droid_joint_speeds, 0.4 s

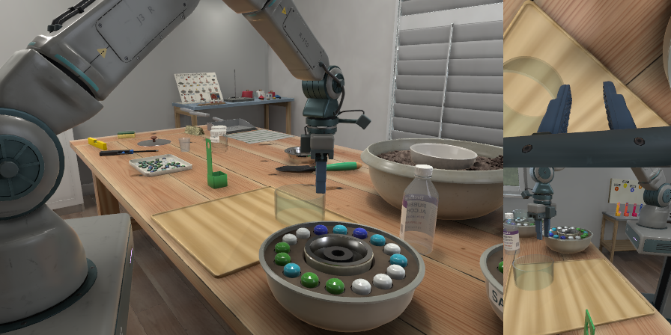R joints -29 45 1 85 -1 50 53, 574 288 132, 0 0 -100, -39 -92 0, 33. Torso joints 436. Camera 235 -447 398, 23 94 -27, 97 -25 -2

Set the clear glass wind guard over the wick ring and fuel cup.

[-0.10, 0.22, 0.14, -0.23, -0.13, 0.01, -0.33, 0.70, 0.000]
